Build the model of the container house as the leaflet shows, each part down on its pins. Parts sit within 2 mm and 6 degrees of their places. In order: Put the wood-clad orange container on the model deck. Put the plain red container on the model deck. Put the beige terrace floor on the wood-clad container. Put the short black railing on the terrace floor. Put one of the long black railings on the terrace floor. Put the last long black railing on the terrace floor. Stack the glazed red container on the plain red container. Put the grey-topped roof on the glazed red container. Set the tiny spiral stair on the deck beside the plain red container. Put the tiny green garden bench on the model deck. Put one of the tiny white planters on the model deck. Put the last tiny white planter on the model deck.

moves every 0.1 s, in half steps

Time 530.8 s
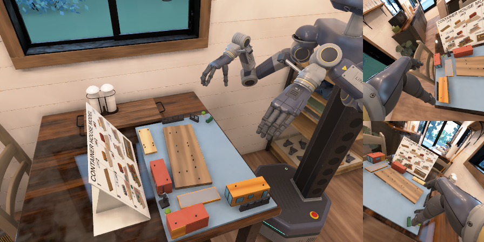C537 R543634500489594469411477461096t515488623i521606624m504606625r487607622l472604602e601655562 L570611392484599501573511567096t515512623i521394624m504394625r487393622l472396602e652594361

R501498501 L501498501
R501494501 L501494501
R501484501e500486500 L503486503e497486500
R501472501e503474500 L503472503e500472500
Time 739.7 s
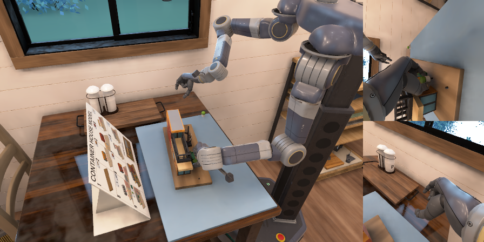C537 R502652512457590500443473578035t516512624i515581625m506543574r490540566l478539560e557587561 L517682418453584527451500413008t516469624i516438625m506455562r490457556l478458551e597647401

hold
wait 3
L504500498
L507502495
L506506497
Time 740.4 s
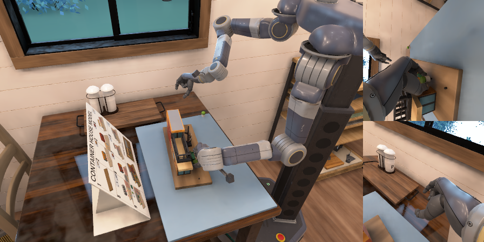C537 R502652512457590500443473578035t516512624i515581625m506543574r490540566l478539560e557587561 L518682418453584527451500413008t516469624i516438625m506455562r490457556l478458551e598647402

L503510500
L503510500
L503510500
hold
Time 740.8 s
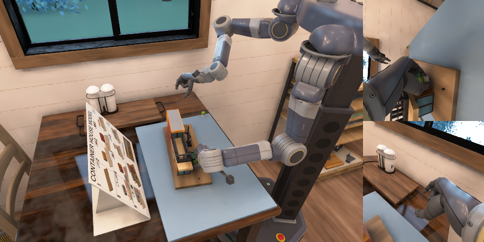C537 R502652512457590500443473578035t516512624i515581625m506543574r490540566l478539560e557587561 L518685418453584527451500413007t515469624i516439625m506455562r490457556l478458551e598647402

L501506499
R501498499
hold
hold
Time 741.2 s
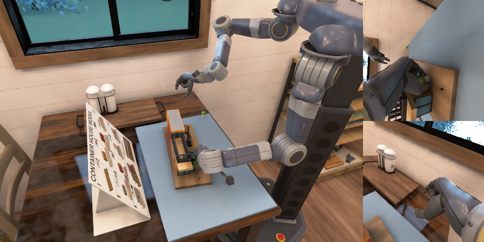C537 R501652512457590500443473578035t516512624i515581625m506543574r490540566l478539560e557587561 L518685418453584527451500413007t516469624i516439625m506455562r490457556l478458551e598647402

Lt500494498i500506498
Lt500498500i500502500
L501498501t500501500i500499500
Lt500502500i500498500
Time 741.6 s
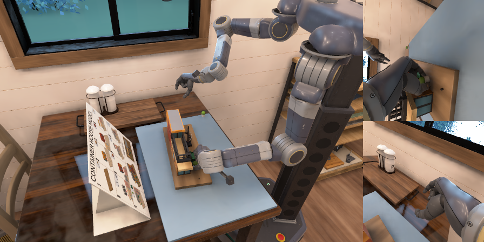C537 R501652512457590500443473578035t516512624i515581625m506543574r490540566l478539560e557587561 L518685418453584527451500413009t516471624i516438625m506455562r490457556l478458551e598647402

Lt500503500i500497500
Lt500504500i500495500
L501498499t500506500i500493500m500501505r500502504l500501504
L501498499t499504500m500501506l500501503
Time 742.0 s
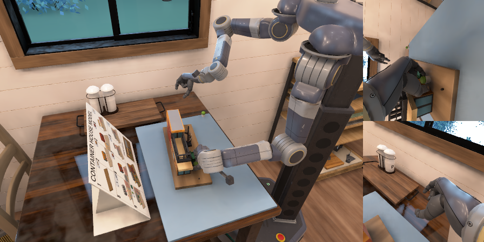C537 R501652512457590500443473578035t516512624i515581625m506543574r490540566l478539560e557587561 L518685418453584527451500413017t516476624i516432625m506456565r490458558l478459552e598647402

Lm500499507r500502507l501502506
R508502500t499505500i500495500 L506492497m500500506r500500504l500500503
R520510496504496498500 L514480494m500500505r500500504l500499503
R527516495510492498500t500505500i500495500 L522466488m500500502r500500502l500500502
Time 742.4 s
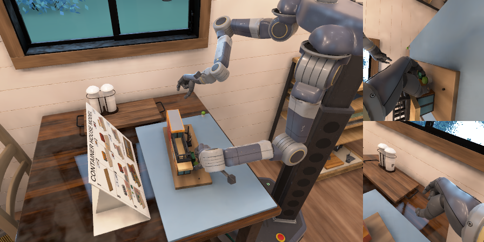C537 R504654512458591501441472576029t515516624i515577625m506543574r490540566l478539560e557587561 L520682417452584527451500413019t515477624i516429625m506456572r490459563l478459557e599647403

R531516493514486497500t500504500i500496500 L529452483m500500502r500500502
R531514493517480497500t501500500i500499500e491492492 L529442469500494497500r500500502
R528514493520474496500t501504500i501495500m500500498r500500499l501500499e488482492 L519438453498484493500l501500501
R527516495521472495500t500502500i500498500m499500500r501500500l501500500e488480492 L512444446497476489500m500501501r500501501l501500501
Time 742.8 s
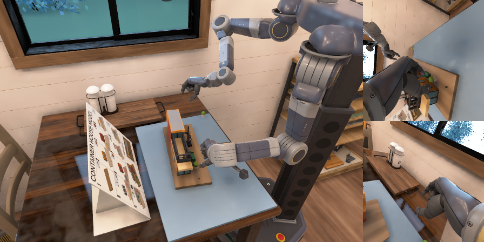C537 R510657511459591506429464561024t516519624i515573625m506543573r490540566l479539559e555586559 L525669409453586522459501409019t515477624i516429625m506456573r490459565l478460558e599647403

R527516495521472492500t500503500i500497500r500501500e494490495 L505454450497470486500r500501501
R527514495520472494500t499499500i499501500m500500501r500500501e506504505 L503462456495466487500l500501501
R527514495518470495500t499500500i500501500e509502511 L501464457495466490500
R530514495518470492500e506496508 L501464457497466492500
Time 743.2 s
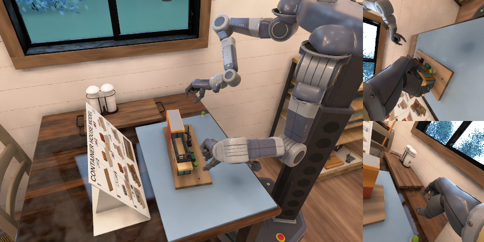C537 R516661510462592512416460538024t515520624i515573625m506543574r490540566l479539560e555585560 L525661398457590508483501401019t515477624i516429625m507457574r490460566l478461560e597647401

R530514495518470492500e507498510 L501464455498464493500
R527516495518470492500e513504515 L500466453500464494500
R527516495518472492500e513506515 L500466453501464496500
R527514495519472491500e512506511 L500466453503464497500e496496480
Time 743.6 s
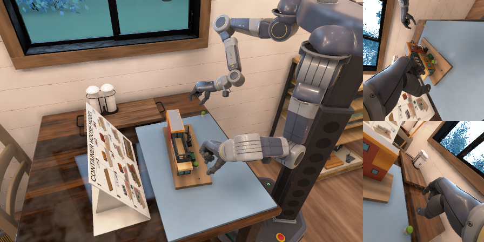C537 R522664509464592517408462512023t515520624i515573625m506543574r490540566l479539560e557586562 L525654387461592497511501401019t515477624i516429625m507457574r490460566l478461560e596647398

R525514493521474489500e510506510 L498466452504464498500
R524514495522476491500e509508508 L500466450503464500500
R522514493524476489500e506508505 L500464450503464500500
R521514495525476488500e504508501 L498466452503464500500
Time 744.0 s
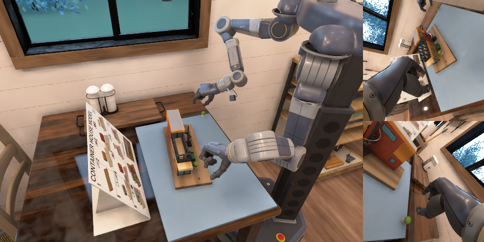C537 R527667508468591526405470488023t515520624i515573625m506543574r490540566l479539560e559587564 L525646376463592489538504407019t515477624i516429625m507457574r490460566l478461560e595646394

R521514495524478486500e504508501 L498466452501464501500
R521514495524480486500e497506494 L500466453500466503500
R520512496525480485500e492504488 L500466453497472503500
R521516495526480483500e493508490 L500468456499480501500
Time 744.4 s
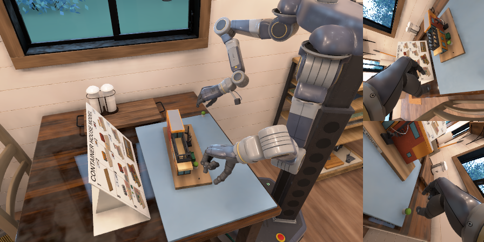C537 R531671508472588539406485469023t515520624i515573625m506543574r490540566l479539560e559589563 L524639365465592480558504419019t515477624i516429625m507457574r490460566l478461560e593645390

R524518495525482485500e491510489 L500472462499488501500
R524522498521484486500e488508483 L502480472499494501500
R523526502517486488500 L501488482500496500500
R519524504510492493500 L501492490
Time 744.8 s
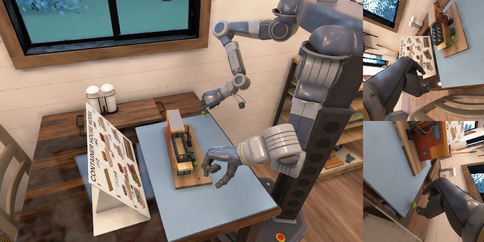C537 R536676508476584549410499457023t515520624i515573625m506543574r490540566l479539560e557591560 L524635360466592479562505422019t515477624i516429625m507457574r490460566l478461560e590643385

R510516504
R503510506
R499512507e510508510
R498512509e516512512
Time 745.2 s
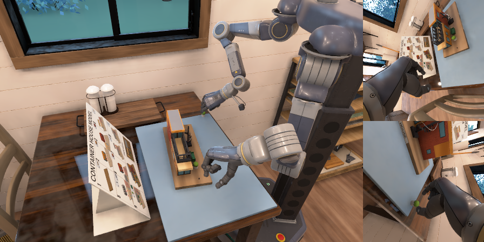C537 R536679509476584549410500457023t515520624i515573625m506543574r490540566l479539560e557593560 L524635359466592479562504422019t515477624i516429625m507457574r490460566l478461560e590643384

R499508507500500500500e518512513
Re513508512
hold
R500500500
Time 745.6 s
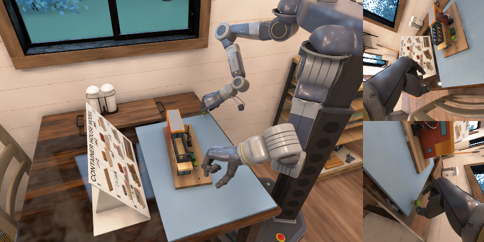C537 R536680510476584549410500457023t515520624i515573625m506543574r490540566l479539560e560595562 L524635360466592478562504422019t515477624i516429625m507457574r490460566l478461560e590643385

hold
hold
hold
R500506506t501502500i500499500
R499514510t501507499i500494499m500500498r500500498l500501498
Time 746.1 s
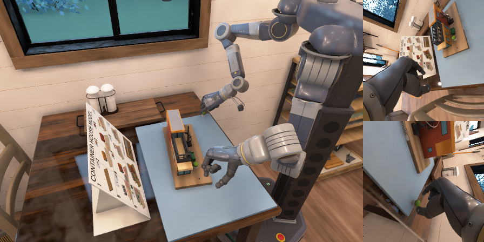C537 R535681510476584549410500457022t515521624i515573625m506543574r490540566l479539560e560595562 L524635359466592478562504422019t515477624i516429625m507457574r490460566l478461560e590643385

R496524516t501502500i500499500m500501500r500500499l500501500e518512513
R494530519t500505499i500495499m500500499r500500499l500500499e532522521
R494528519t500498501i500501501m500500501r500500501l500500501e532522519
R495520514e523516513
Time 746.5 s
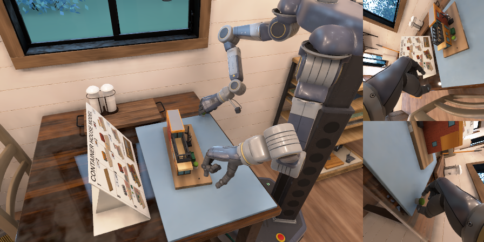C537 R534687514476584549410500457018t515524624i515570625m506543573r490540566l479539559e565599565 L524635360466592478562504422019t515477624i516429625m507457574r490460566l478461560e590643385

R498514509e520514511
R499508504t500499500e517510511
Re512508505
hold
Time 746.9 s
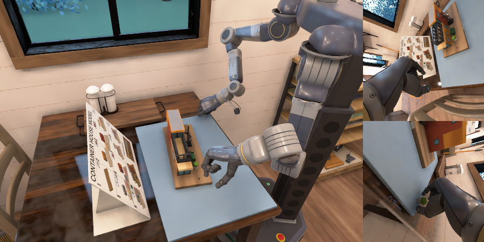C537 R533688515476584549410500457020t515522625i515572626m506543574r490540566l479539560e569601567 L524635360466592478562504422019t515477624i516429625m507457574r490460566l478461560e590643385

R501498501500500500500
hold
Rt500505500i500495500
Rt500512500i500487500
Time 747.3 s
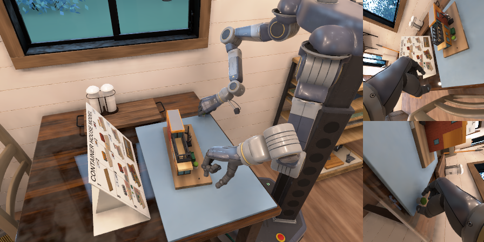C537 R533688515476584549410500456017t515525625i515569626m506543574r490540566l479539560e569601567 L524635360466592478562504422019t515477624i516429625m507457574r490460566l478461560e590643385

Rt500505499i500495499r500500499
Rt500502500i500496500r500501500
Rt500501499i500496499
Rt500507498i501491498m500500499r500500499l500500499
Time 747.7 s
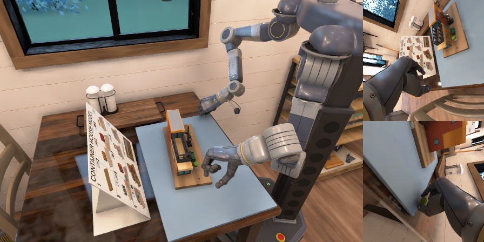C537 R533688515476584549410500456009t515529624i515563626m506543574r490541566l479539560e569601567 L524635360466592478562504422019t515477624i516429625m507457574r490460566l478461560e590643384

Rt501510498i502488497m500500497r500500497l501500497
hold
Rt501509498i501491497m500500497r500500497
Rm500500497r500500497l500500498
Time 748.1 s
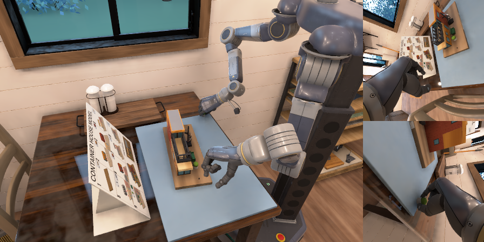C537 R533688515476584549410500456008t515530624i516561625m506544571r490540563l479539557e569601567 L524635360466592478562504422019t515477624i516429625m507457574r490460566l478461560e590643384

Rt501510497m500500497l500500498
Rm500500497r500500497l500500498
Rm500500497r500500497l501501498
hold
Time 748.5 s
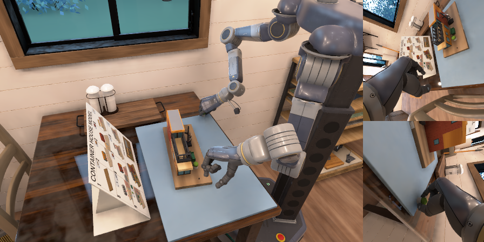C537 R533688515476584549410500456008t515530624i515561625m507544567r490540559l479540554e569601567 L524635360466592478562504422019t515477624i516429625m507457574r490460566l478461560e590643385

Rt501509498m500500497r500501497l500501498
hold
R503490500
R503480500m500501498r499501499l500501499
R501470501
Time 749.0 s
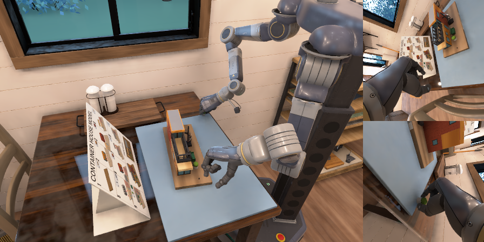C537 R533686515476584549410500456008t515530624i515561625m507544564r490541557l479541552e569600568 L524635360466592478562504422019t515477624i516429625m507457574r490460566l478461560e590643385

R501466501
R503474500r500502499l500500499
R501486499
hold
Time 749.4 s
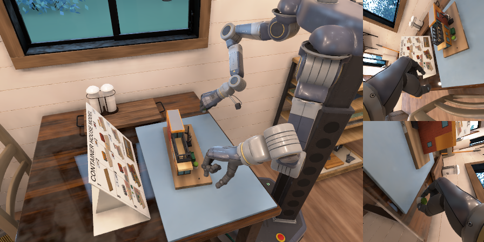C537 R533681515476584549410500456008t515530624i515561625m507545563r490543556l478542551e569597569 L524635360466592478562504422019t515477624i516429625m507457574r490460566l478461560e590643385

R501498501
hold
hold
R501492496
R501484490
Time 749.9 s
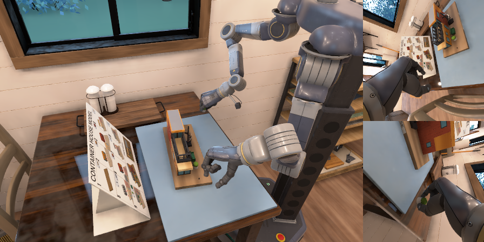C537 R533680514476584549410500457008t515530624i515561625m507545563r490543556l478542551e569597569 L524635360466592478562504422019t515477624i516429625m507457574r490460566l478461560e590643384

R499480475500498500500
R495478455501496499500e472508474
R493478428500494500500e460520455
R491480410500490500500e457530441
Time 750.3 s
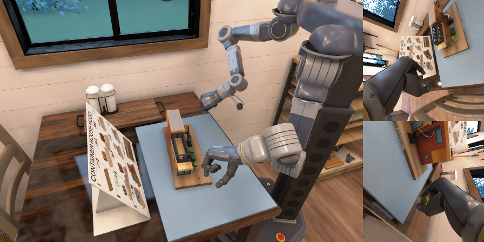C537 R532675502475584548412500453008t515530624i515561625m507545563r490543556l478542551e564599563 L524635360466592478562504422019t515477624i516429625m507457574r490460566l478461560e590643385

R492484403500486500500e456530435
R491488401500484500500e458528431
R492490400499482501500e462524429
R492492400499480501500e466518428
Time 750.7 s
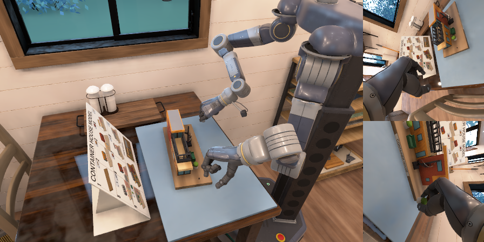C537 R529673479469584545418501442008t515530624i515561625m507545563r490543556l478542551e555605548 L524635359466592478562504422019t515477624i516429625m507457574r490460566l478461560e590643384

R491494401500480500500e470514426
R491494401499480501500e473510426
R491494401499480501500e476506426
R489492403499482501500e479502426
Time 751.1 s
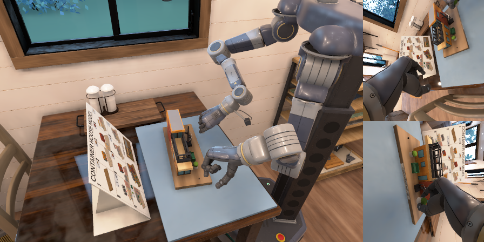C537 R527672457463584540428501431008t515530624i515561625m507545563r490543556l478542551e549608531 L524635359466592478562504422019t515477624i516429625m507457574r490460566l478461560e590643385

R489494403499482501500e483500427
R489494403499480501500e486496427
R491494401499480501500e489492430
R492494403499480501500e493492428
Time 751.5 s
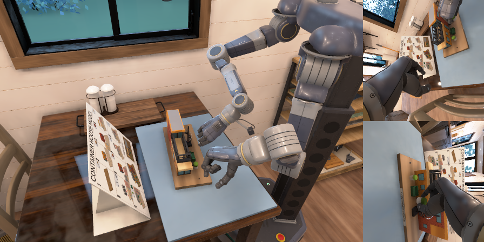C537 R524671435457584534438500421008t515530624i515561625m507545563r490543556l478542551e546607514 L524635359466592478562504422019t515477624i516429625m507457574r490460566l478461560e590643384

R492498403499482499500e499492428
R489502403499482499500e503490426
R489506403499484501500e508492423
R491514407499488501500e515496422
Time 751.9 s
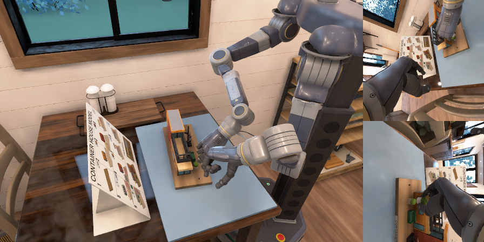C537 R522672412453584529448501414008t515530624i515561625m507545563r490543556l478542551e547605497 L524635359466592478562504422019t515477624i516429625m507457574r490460566l478461560e590643385

R493522425499492501500e520502434
R494526448497494500500e521506451
R498526473
R498522493
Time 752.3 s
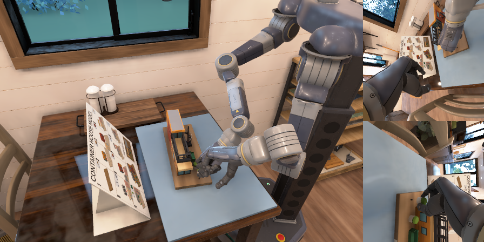C537 R521677402453584527451500413008t515530624i515561625m507545563r490543556l478542551e551606486 L524635359466592478562504422019t515477624i516429625m507457574r490460566l478461560e590643385

R501520501499500501500
R501516501
R501512501
R501508501
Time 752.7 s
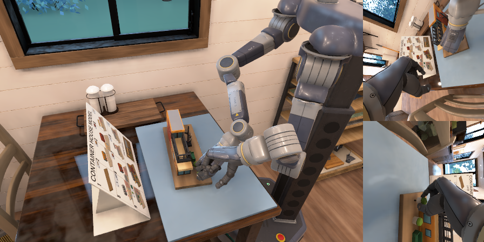C537 R520681402452584527451500413008t515530624i515561625m507545563r490543556l478542551e553608485 L524635359466592479562504422019t515477624i516429625m507457574r490460566l478461560e590643385

hold
R503500503
hold
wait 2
R500500503
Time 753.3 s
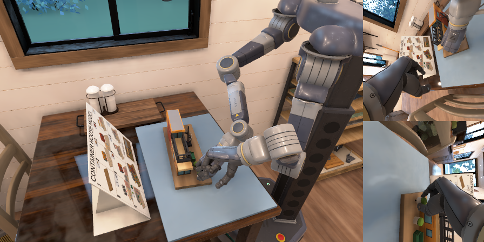C537 R520681402452584526451500413008t515530624i515561625m507545563r490543556l478542551e553608485 L524635359466592478562504422019t515477624i516429625m507457574r490460566l478461560e590643385

R499502504501500501500
R499506504
R501508501
R501508501
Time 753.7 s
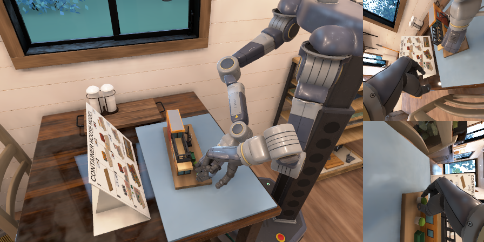C537 R520683402452583527451500413008t515530624i515561625m507545563r490543556l478542551e553609484 L524635359466592478562504422019t515477624i516429625m507457574r490460566l478461560e590643385

R501508501
hold
R503502503
hold
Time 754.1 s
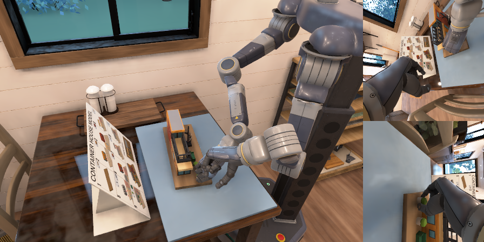C537 R520684402452583527451500413008t515530624i515561625m507545563r490543556l478542551e554609484 L524635359466592478562504422019t515477624i516429625m507457574r490460566l478461560e590643385

R501500501
hold
hold
Rt501508498i501494499
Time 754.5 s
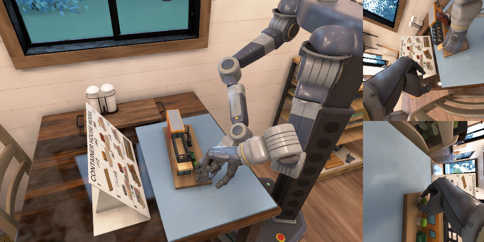C537 R520684402452583527451500413008t515530624i515561625m507545563r490543556l478542551e554609484 L524635359466592478562504422019t515477624i516429625m507457574r490460566l478461560e590643385

R500496503t500503500i500498500
Rt500499500i500501500
Rt500497500i500502499
Rt500496500i500503500
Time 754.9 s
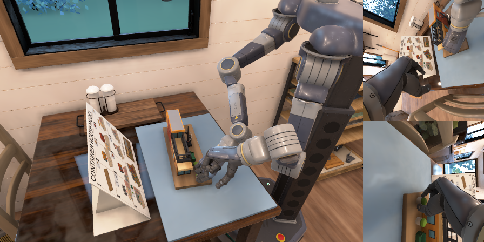C537 R520684402452583527451500413011t515528624i515563625m507545563r490543556l478542551e554609484 L524635359466592479562504422019t515477624i516429625m507457574r490460566l478461560e590643385

Rt500496500i500504500
Rt500496500i500506500m500499505r500498504l500499504
Ri500505500m500500506r500499503l500499503
R504498501i500504500m500500506r500498507l501498506
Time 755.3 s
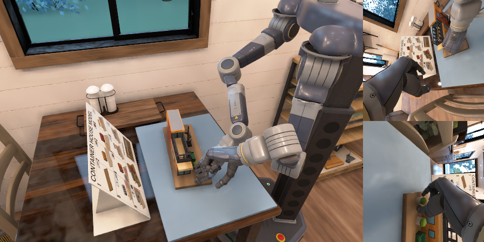C537 R520684402452583527451500413018t515524624i515569625m507544568r490542559l478541554e554609484 L524635359466592478562504422019t515477624i516429625m507457574r490460566l478461560e590643385

R510488498t500499500m500500506r500499504l501500503
R517474494m500499505r500500504l500500503
R524458489r500500502l500500502e493480493
R529446489r500500502e490476493
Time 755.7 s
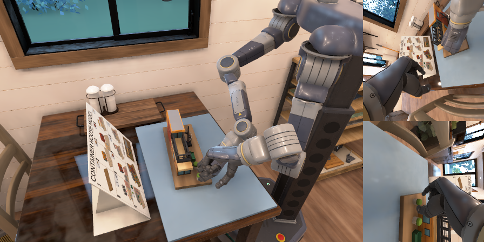C537 R523677400452583527451500413019t515523624i515571625m507543573r490541564l478540558e553607484 L524635359466592478562504422019t515477624i516429625m507457574r490460566l478461560e590643385

R528442505494500497500m499500501e481482518
R522442526487500496500r500500502l501500501e472488548
R516446542480498495500m500500501r500499501
R512450552471498493500r500499501
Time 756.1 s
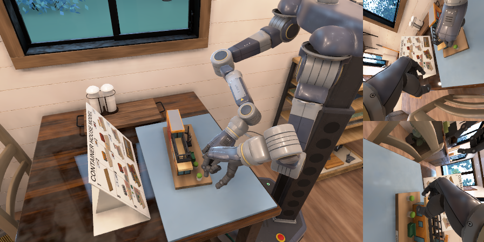C537 R528666406454588516452491413019t515523624i516571625m506543574r490541565l479540559e547605493 L524635359466592479562505422019t515477624i516429625m507457574r490460566l478461560e590643385

R509454558467498491500l500499501 L503498503
R509454560468498490500
R510450566470498491500e504504610
R508446573471500493500e513500616
